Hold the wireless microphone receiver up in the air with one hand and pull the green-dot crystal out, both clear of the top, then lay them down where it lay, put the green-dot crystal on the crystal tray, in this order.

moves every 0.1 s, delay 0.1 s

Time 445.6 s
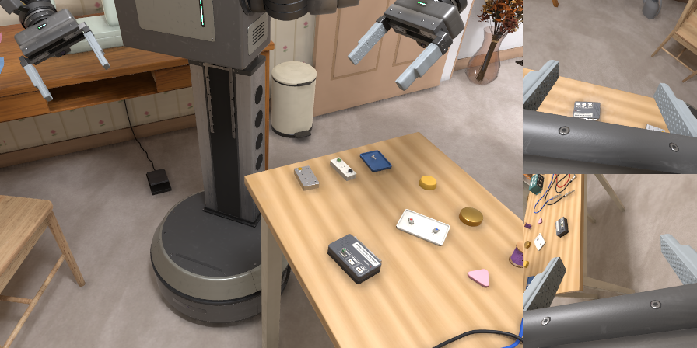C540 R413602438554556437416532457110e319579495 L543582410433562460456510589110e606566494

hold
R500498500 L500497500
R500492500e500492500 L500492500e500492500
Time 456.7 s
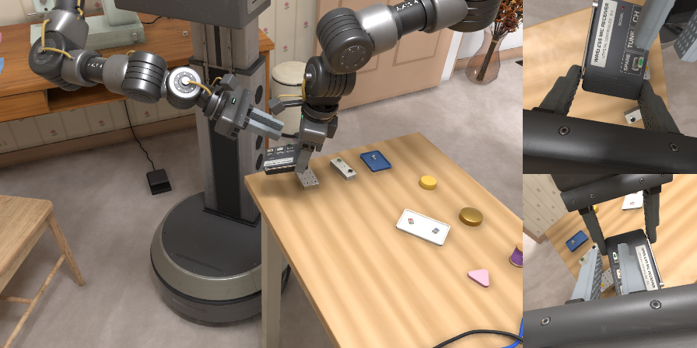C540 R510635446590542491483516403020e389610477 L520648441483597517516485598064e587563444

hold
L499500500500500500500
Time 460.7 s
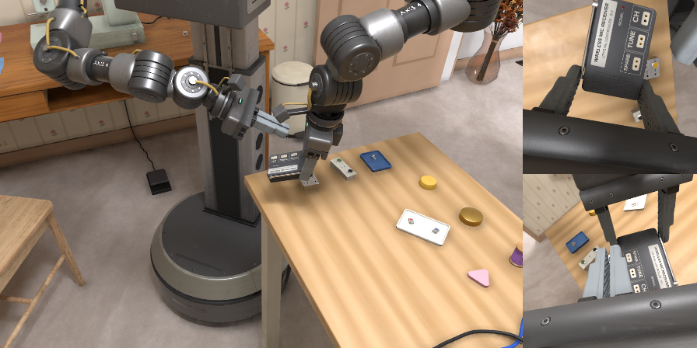C540 R512635446590543491483516403004e392609476 L523651433481597514506487599064e588563446

L508504483496480501500
R499501500499500500500 L506503487496480500500
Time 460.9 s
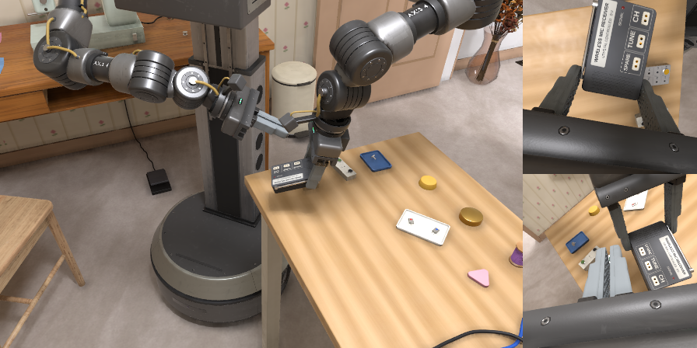C540 R513635446590543491483516403004e392609476 L525652430479597509492489599064e590562449

R499502500 L504502488496481500500
R499504501498500501500 L504502489496481501500
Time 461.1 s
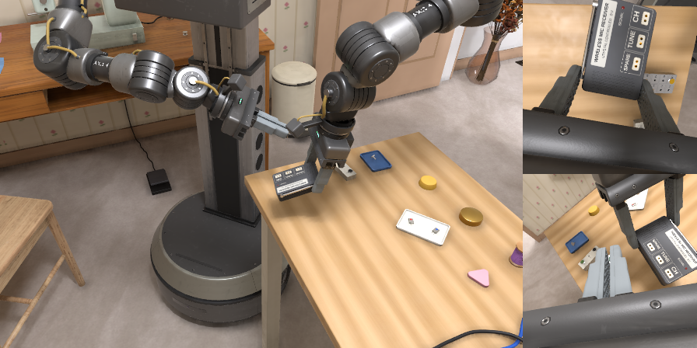C540 R512635446590543491483515403004e392609476 L526652427479598503478492597064e591562450

R499507502497500502500 L504502489496480501500
R499509502496500503500 L505502489495480501500
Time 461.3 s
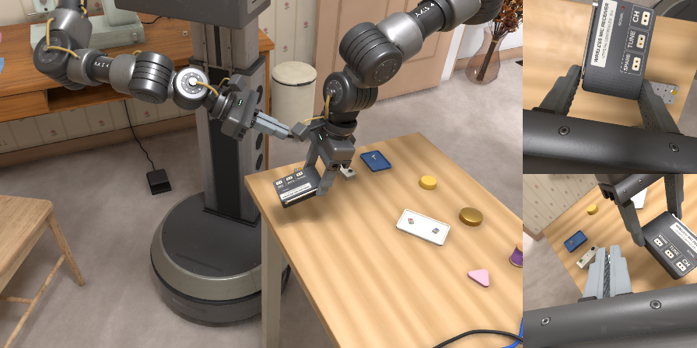C540 R512637446589544490483513402004e392609476 L527653425478597497464494593064e592562452

R499511502496499503500 L505502489495481501500
R498513502495499504500 L505502489496480501500
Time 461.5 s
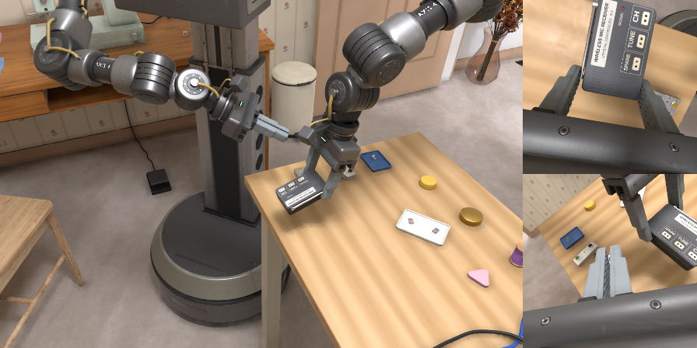C540 R512639446588545489483510402004e392609476 L528654423478597491452497588064e593561454

R498515502494499504500 L505502489496480500500
R498515502493499504500 L505502489496481500500
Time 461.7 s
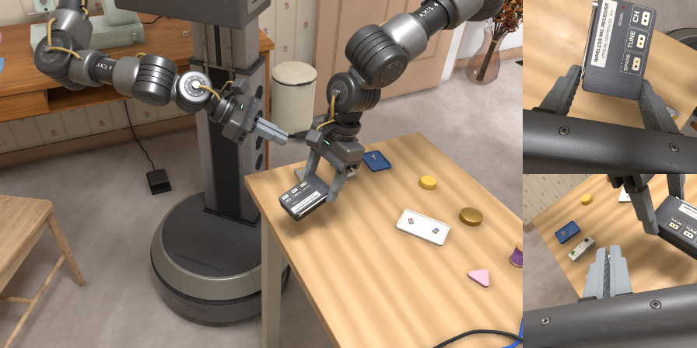C540 R512643447587548488484504401004e392610476 L529654419480597484437500578064e594561454

R498516502493499505500 L506502489496481501500
R499515502494499505500 L506502489496480501500
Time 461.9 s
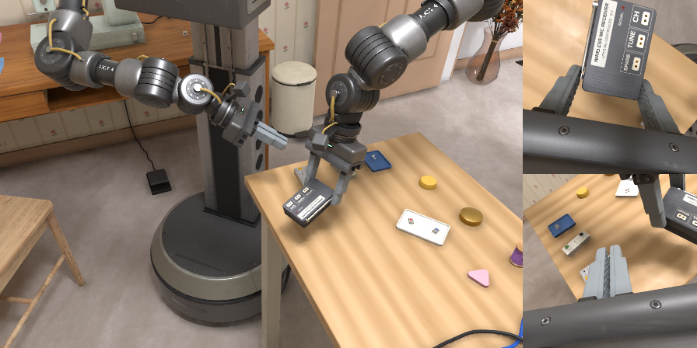C540 R511645447586550486485499401004e392610477 L530655418482596480429501571064e594561455

R499515502494499505500 L506502489496480500500
R499515503494499504500 L505502490496480500500
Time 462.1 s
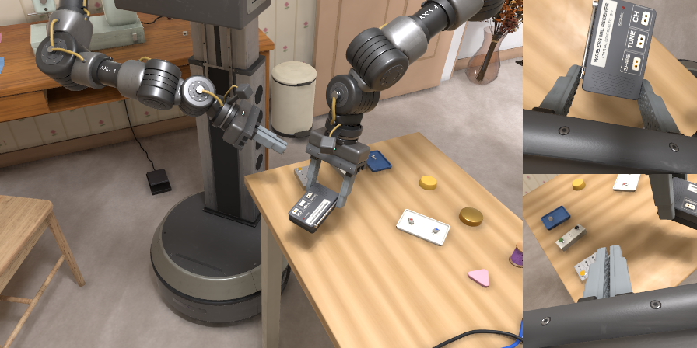C540 R511649447584553484486493401004e393610477 L532656415486595474418503557064e594562454

R498515503493499504500 L505502490496481501500
R498515502493500504500 L506503490495481501500
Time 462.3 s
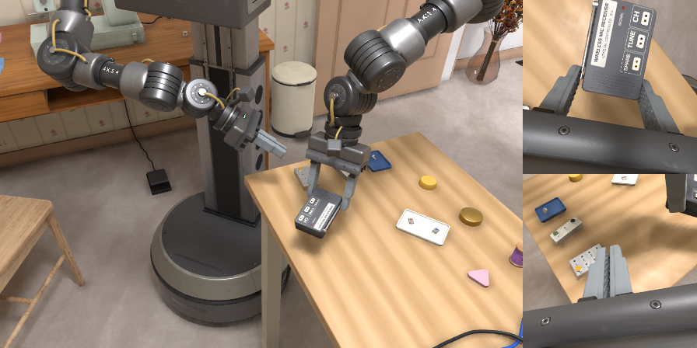C540 R511652448583554483486490401004e393611477 L533656413488595471412504548064e593562454

R498515502494500505500 L506503490496480500500
R499515502494499505500 L506504490496480500500
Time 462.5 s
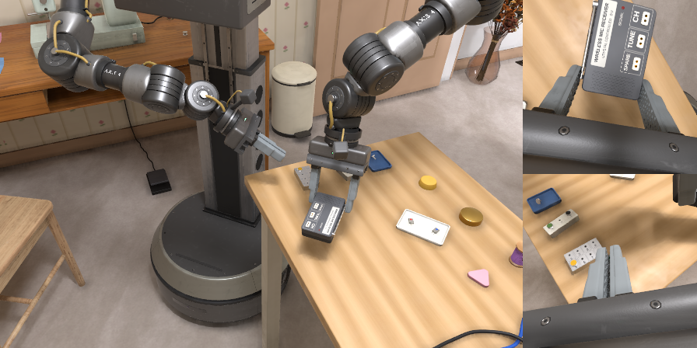C540 R511655448580556480487484402004e393612478 L534657411494594465405505531064e592563453

R498515501494499504500 L506504490496481501500
R498515501493499504500 L506505491496481501500
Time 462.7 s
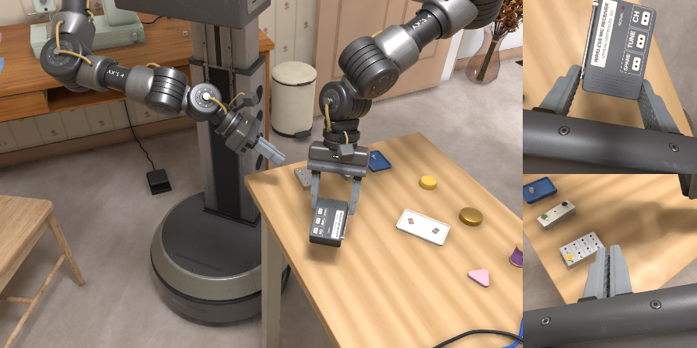C540 R511658448579557479488480403004e394612478 L535658409497593463402505521064e591565451

R498515502493499505500 L505505491496480500500
R499516502494499505500 L505505492495480500500e488505485
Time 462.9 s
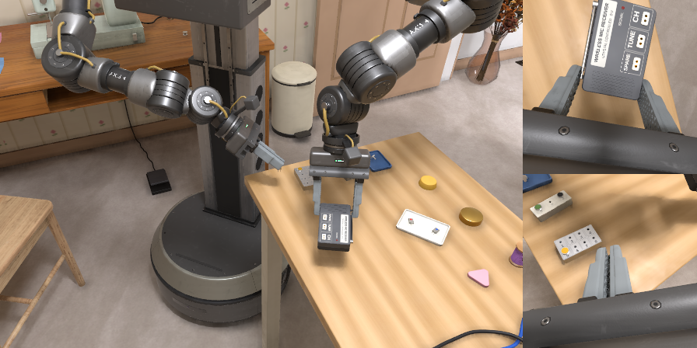C540 R510661449577559476490475404004e395612478 L537659407502592461400505506064e590566449

R499517501494499504500 L505506492496481500500
R499518501495500503500 L506506492496481500500
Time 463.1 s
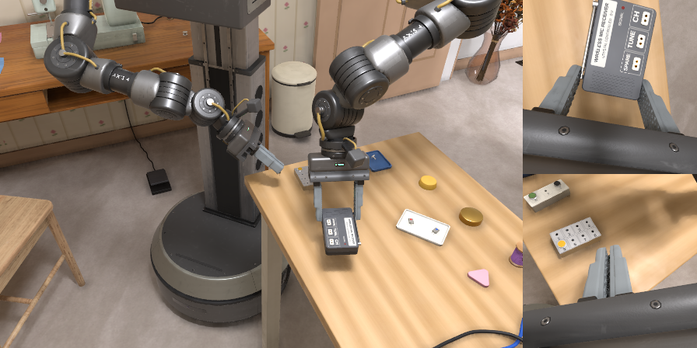C540 R510665449576560474491470405004e396613479 L538660405507591458400505492064e587567446

R499517501497500502500 L506507494496480500500
R499515501 L505509495496480500500
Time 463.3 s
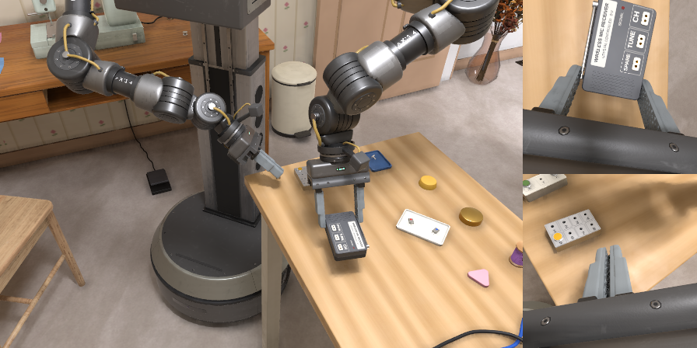C540 R510669449575561473492468406004e396615480 L539662404515589457403504474064e584569443

R499511501499500500500 L505511494496480500500
R499509501 L504515495496481500500
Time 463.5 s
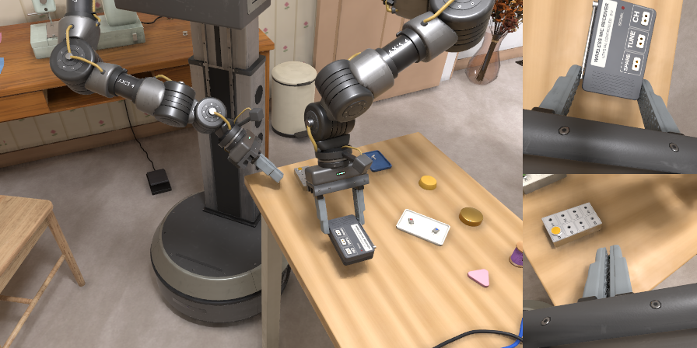C540 R510671449575561473492467406004e397615481 L540664403519588457407503464064e581571439

R499508500 L504520496496481500500
R500506500 L503524498497487500500
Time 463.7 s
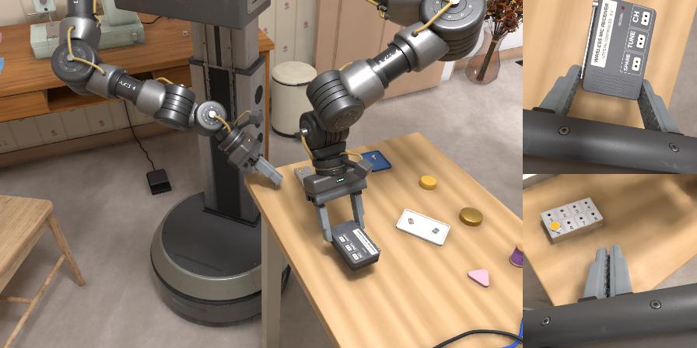C540 R510673449575560472492467406004e397616481 L541668402525587458412502452064e577575436

R500505500 L502525499498493500500
R500503501 L501518500499497500500
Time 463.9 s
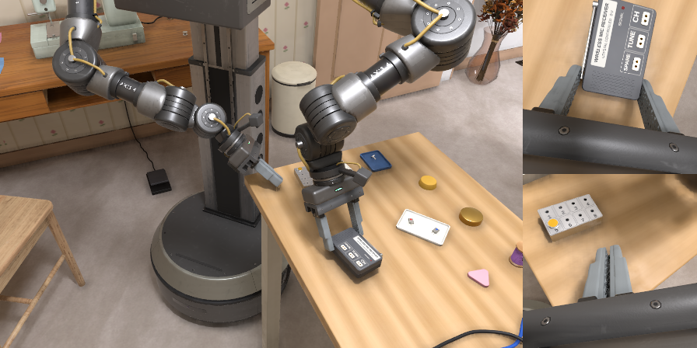C540 R510674449575560472492467406004e397617482 L541674401527587458415501447064e575578435

R500502501 L500509501
L499502500
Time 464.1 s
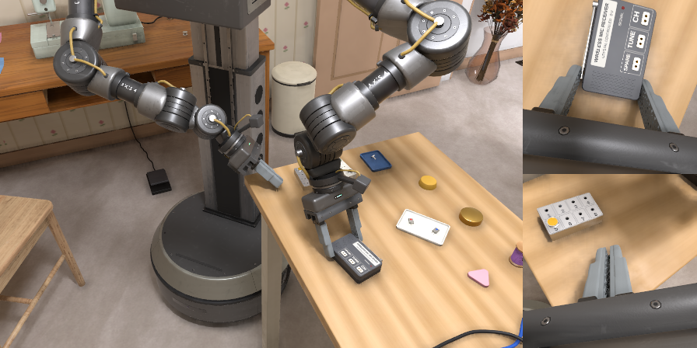C540 R510674449575560472492467406004e397617482 L541676401528587458416501446064e574579435

hold
hold
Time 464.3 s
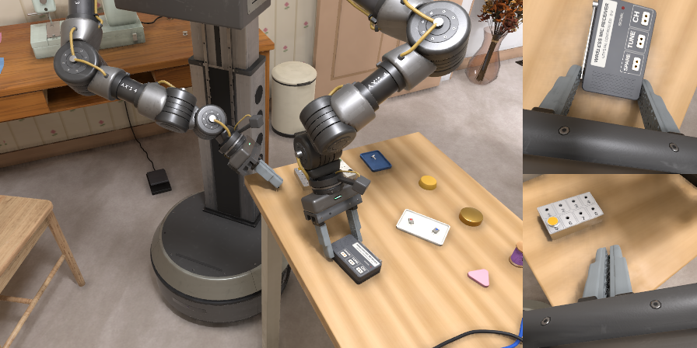C540 R510674449575560472492467406004e397617482 L541676401528587458416501446064e574579435

hold
R500500500500500500520 L500500501500500500522
hold
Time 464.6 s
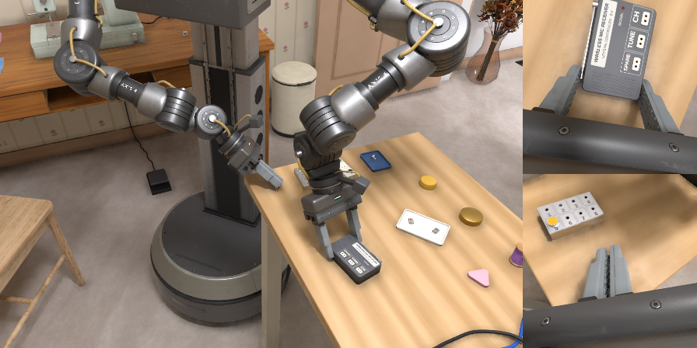C540 R510674449575560472492467406004e397617482 L541676401527587458416501446066e574579435

hold
L500500500
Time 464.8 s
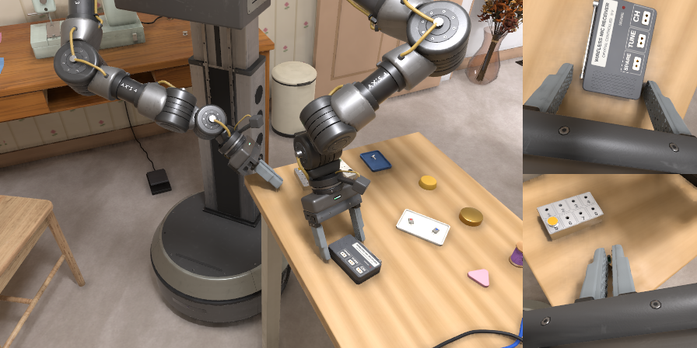C540 R510674449575560472492467406022e398617482 L541676402527587458416501446086e574579435

hold
hold
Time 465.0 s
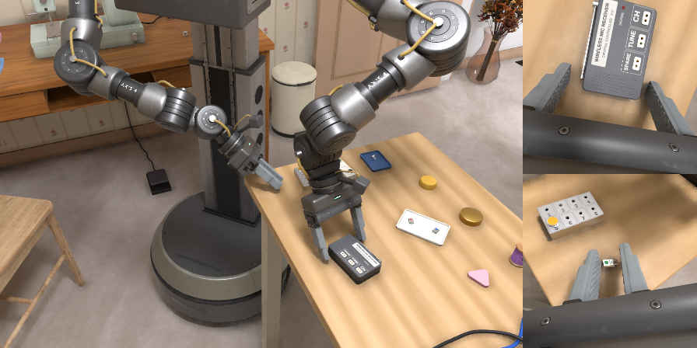C540 R510674449575560472492467406024e398617482 L541676401528587458416501446086e574579435

hold
R500499502
R500499503
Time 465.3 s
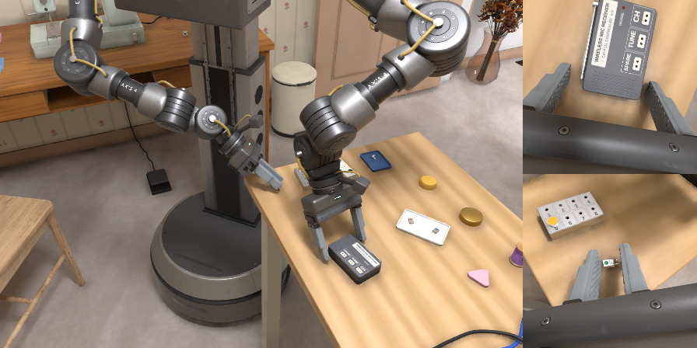C540 R510674449575560472492467406024e397617482 L541676401528587458416501446086e574579435

R500498504
R498496505 L500498501
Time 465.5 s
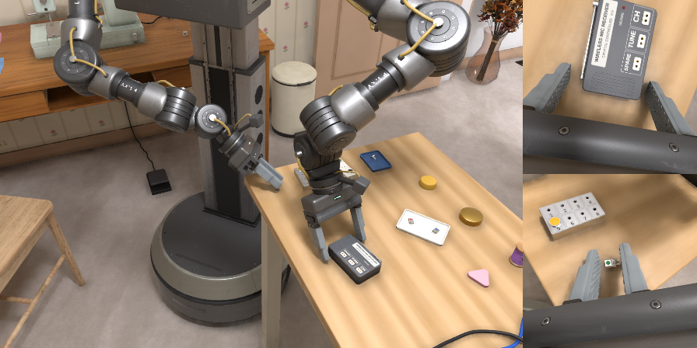C540 R510674450575560472492467406024e397617482 L541676401528587458416501446086e574579435

R494492505 L499494501
R487485506 L496486505
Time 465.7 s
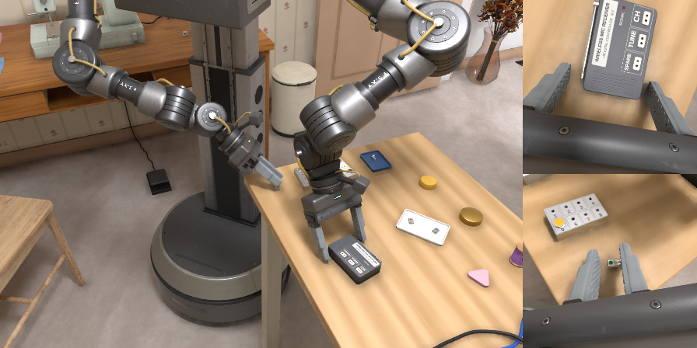C540 R509673451575560472492467406024e395617482 L541676402528587458416501446086e574579435

R479476508 L492475511
R471469509 L485474520501502501500e491489489
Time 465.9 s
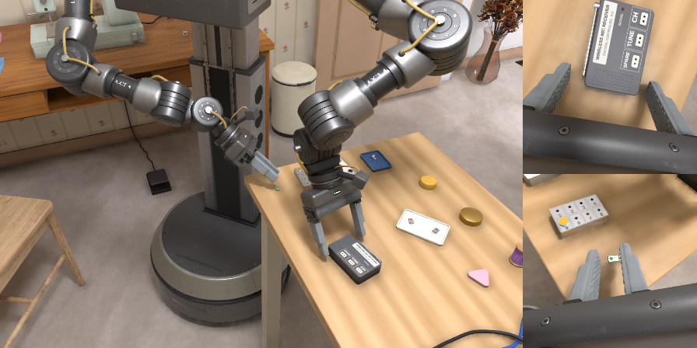C540 R505668453575561472492467406024e390616481 L540671404527587458416500446086e574578434

R464465510 L478482530504505501500e483487481
R459464511e456485496 L473491537507508502500e477488479
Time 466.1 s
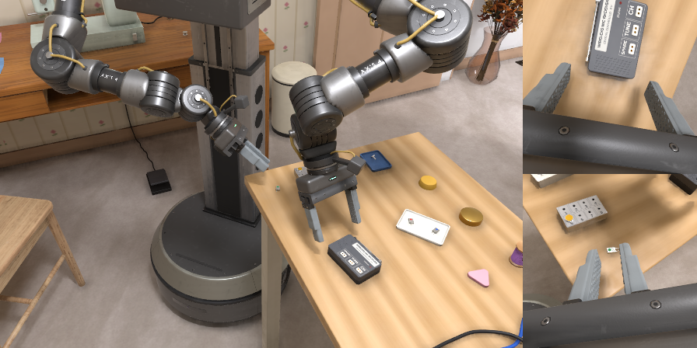C540 R498661455575560472492467406024e382613479 L536667410525588459414500449086e571575431

R457466511e455484498 L472498540510510503500e477488480
R456469512e455482500 L472502541512511504500e479491483
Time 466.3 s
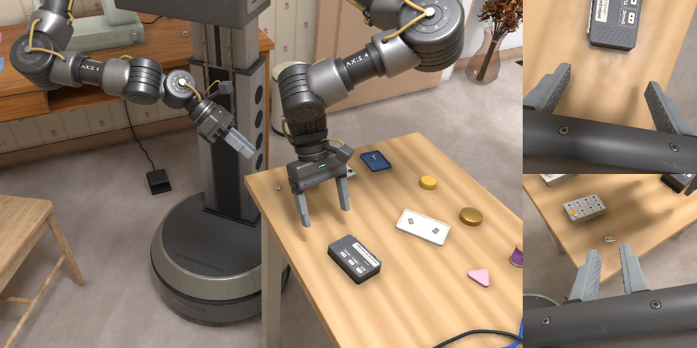C540 R489654457575560472492467406024e372610479 L530666418520591463411501455086e567573427

R455470513e455479502 L472503541512512504500e478493484
R455471513e455477504 L472502542512513504500e478498486
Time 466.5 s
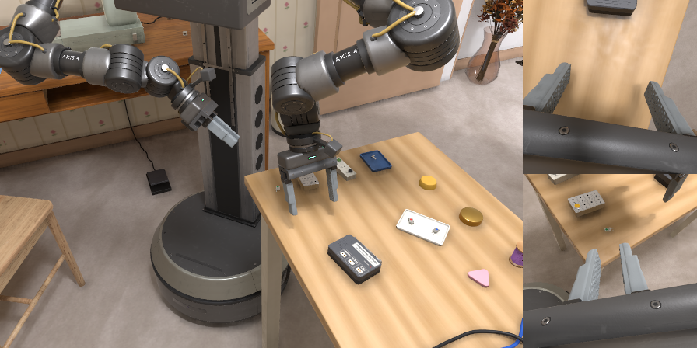C540 R480648460575560472491467406024e363605479 L524667426515594469407502463086e562571424

R454472513e456476506 L471502542512513504500
R461476511 L472502541512512504500
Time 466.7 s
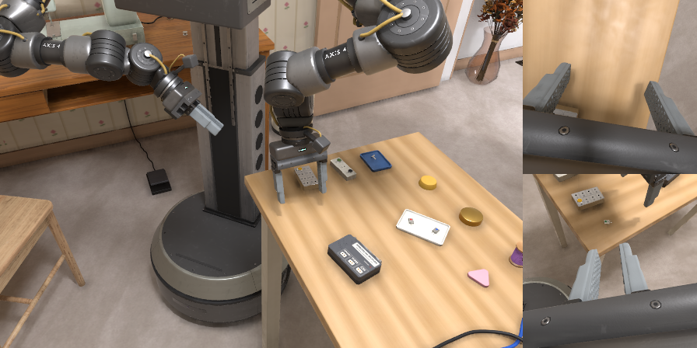C540 R470642463575560472492467406024e354601480 L518667435509597476404502472086e558572421

R471482508 L472502540511512504500
R484490505 L477502534510510504500
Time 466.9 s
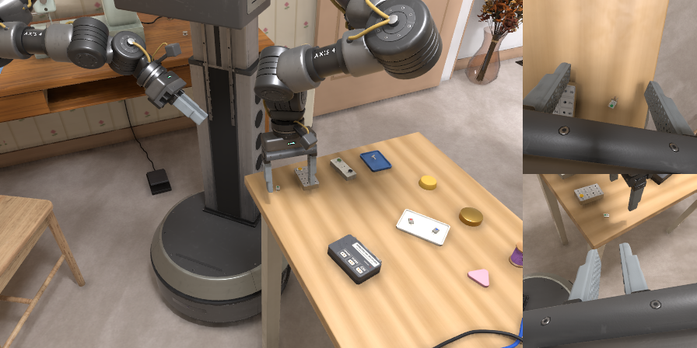C540 R463637465575560472492467406024e347597482 L511668445504599485402501483086e553574419

R494495502 L485501524507507503500
R499499500 L492500513504504502500
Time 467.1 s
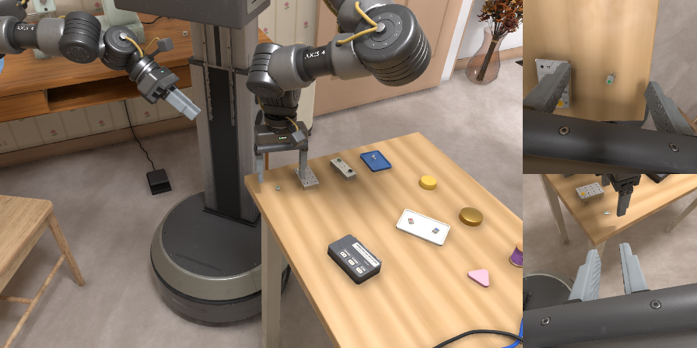C540 R462636465575560472492467406024e346596482 L509668448502599488401500486086e550576419

L497500506
L499500501
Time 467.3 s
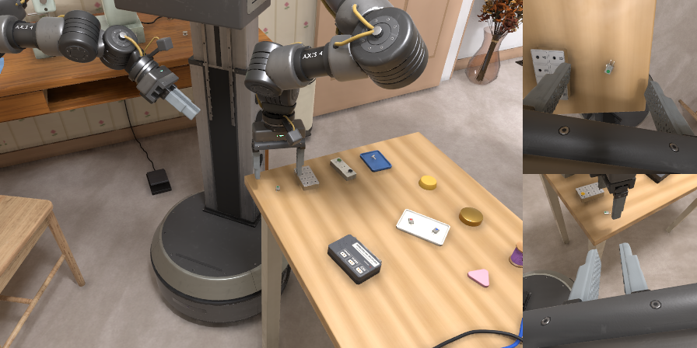C540 R462637465575560472492467406024e346596482 L508668450501599489401500488086e550576419

hold
hold
hold
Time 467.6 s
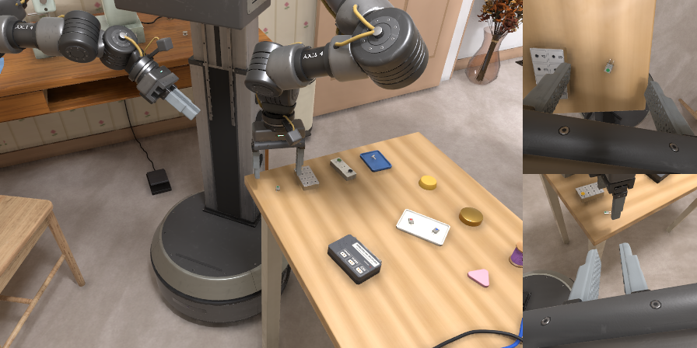C540 R462637465575560472492467406024e346596482 L508668450501599490401500487086e550576419

L500502499499501500460
L500505499498504500460
L500509498496507499460
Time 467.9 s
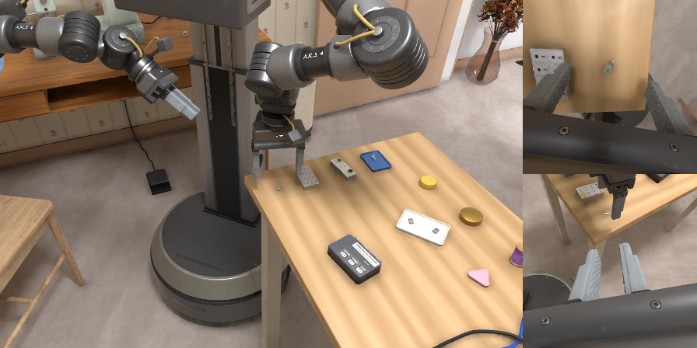C540 R462637465575560472492467406024e346596482 L508668449501599489401500488079e550577419

L501512498494509499460
L500515498494510500466
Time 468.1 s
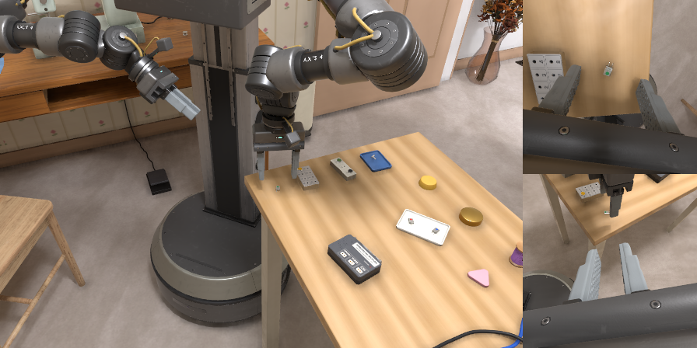C540 R462637465575560472492467406024e346596482 L508671449501599484400500496046e549580419

L500516498495509500500
L501514498496505500500
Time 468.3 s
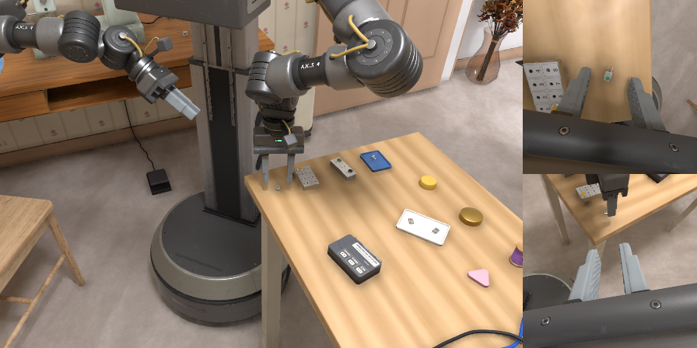C540 R462637465575560473492467406024e346596482 L508674448500598482400500501029e551584421

L501511499498502500500
L500507500
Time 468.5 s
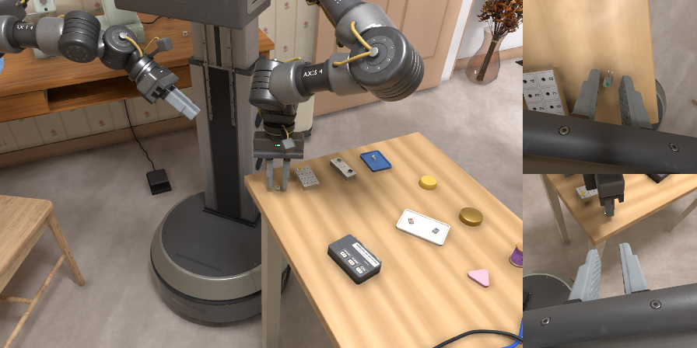C540 R462637465575560472492467406024e346596482 L508676448499598479400500504023e552586422

L499504500
hold
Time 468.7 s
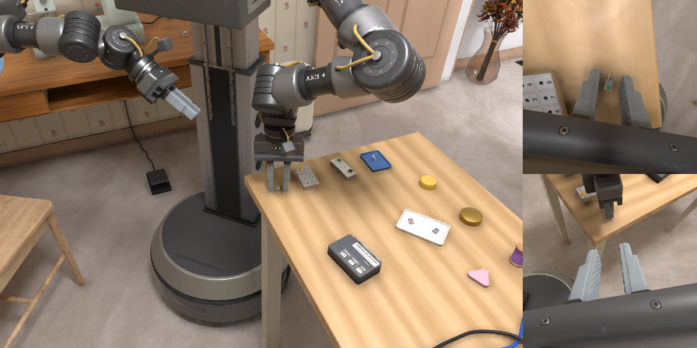C540 R462637465575560472492467406024e346596482 L508678448500598479400500504023e552586423

hold
L500501501500500500477
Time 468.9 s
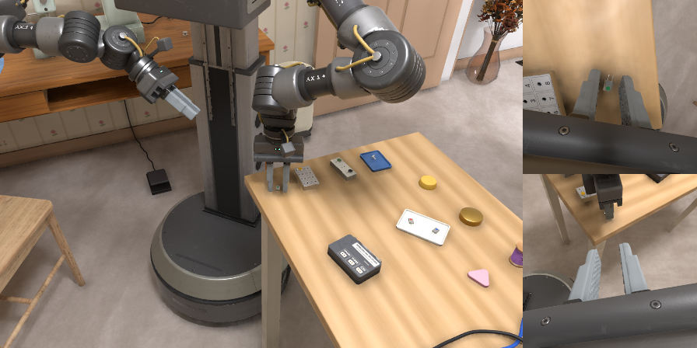C540 R462637465575560472492467406024e346596482 L508678448499598479400500504023e553586423

hold
hold
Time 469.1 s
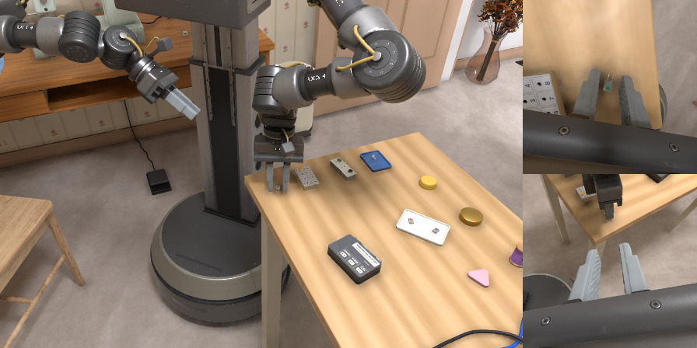C540 R462637465575560472492467406024e346596482 L508678448499598479400500504017e552586423

hold
hold
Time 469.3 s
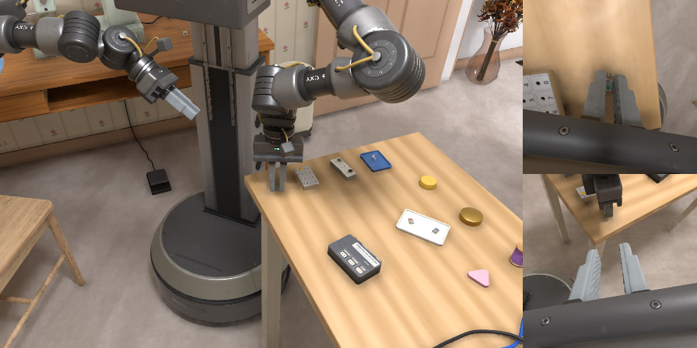C540 R462637465575560472492467406024e346596482 L508678448499598479400500505010e552587423

hold
hold
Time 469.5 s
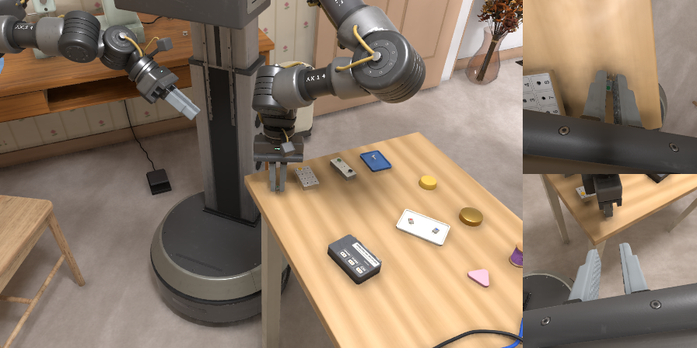C540 R462637465575560472492467406024e346596482 L508678448499598479400500504010e553587423

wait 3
L500500500
L501497500
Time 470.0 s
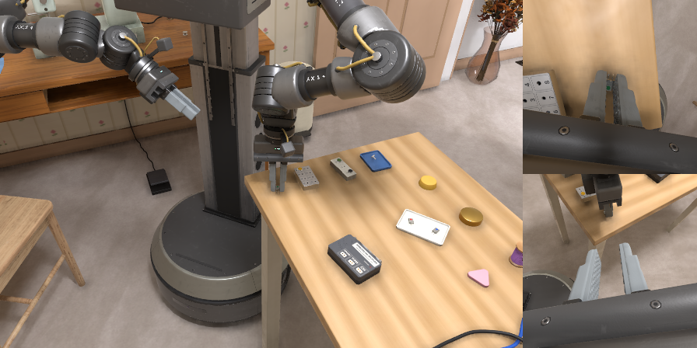C540 R462637465575560472492467406024e346596482 L508678448499598479400500504010e552587423

L501492499
L504480498
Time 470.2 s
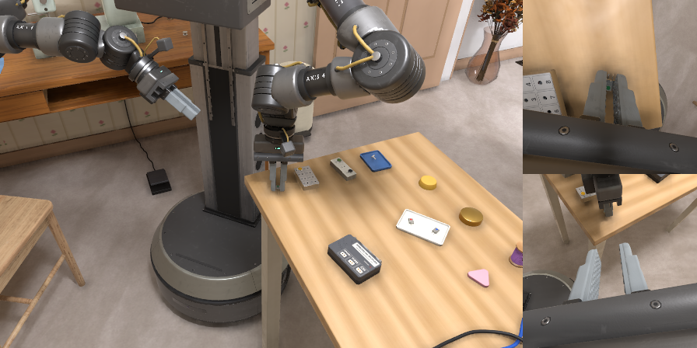C540 R462637465575560472492467406024e346596482 L509676448499598479400500504010e552586422

L509469496500498500500
L523468490500495500500e531466507
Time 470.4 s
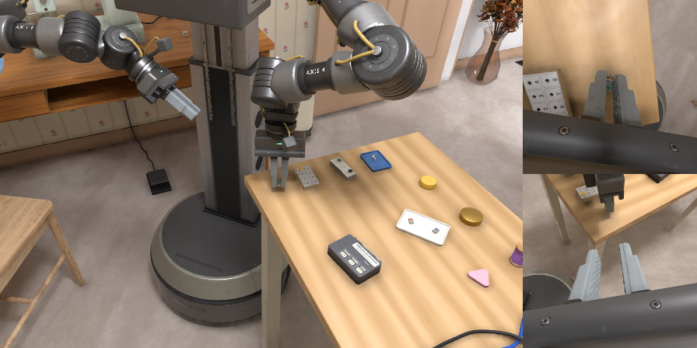C540 R462637465575560473492467406024e346596482 L511669447499598479400500503010e552581421

L537475484500492500500e562465529
L547487481500488500500e577470546
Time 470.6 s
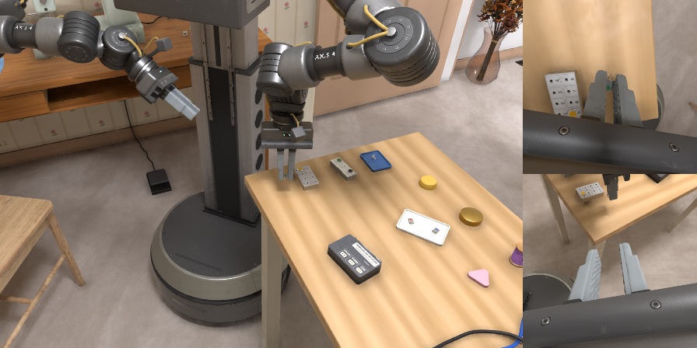C540 R461637465575560473492467406024e346596482 L517665444501598479400500498010e564573426

L551496480500486500500
L551500478500484500500
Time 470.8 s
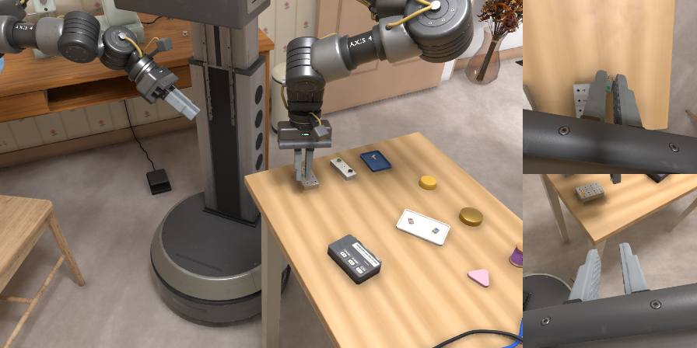C540 R462637465575560473492467406024e346596482 L528664440503598480401500488010e579569437

L550501478500483500500
L550501478500483500500
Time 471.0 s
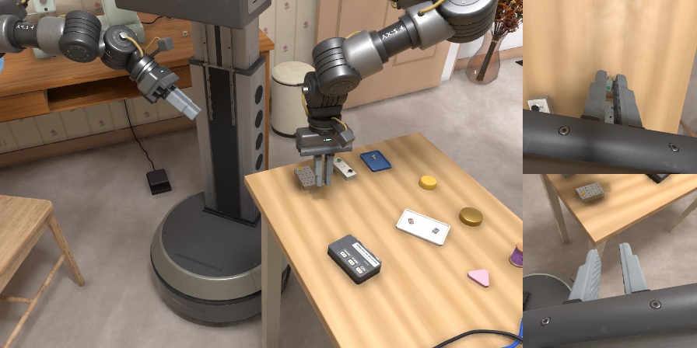C540 R462637465575560472492467406024e346596482 L541664434506598481404501473010e588565447

L551502479500483500500
L551502479499483500500
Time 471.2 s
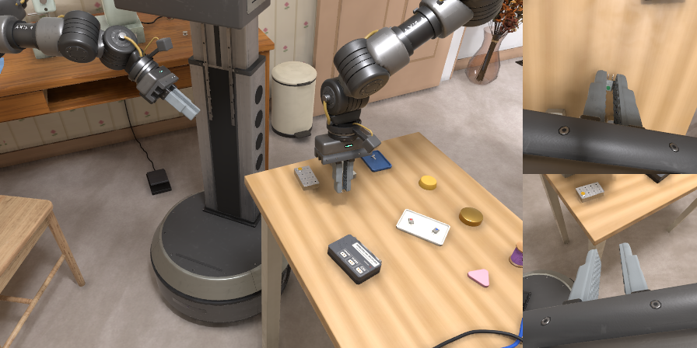C540 R462637465575560472492467406024e346596482 L548665431507598481406500465010e594562455

L552502479499483500500
L550501479500484500500
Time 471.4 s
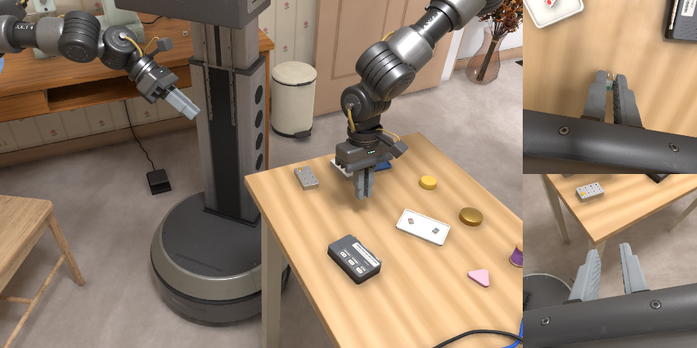C540 R462637465575560472492467406024e346596482 L559665427509598482411500454010e597560461

L551501479500483500500
L549502479500484500500
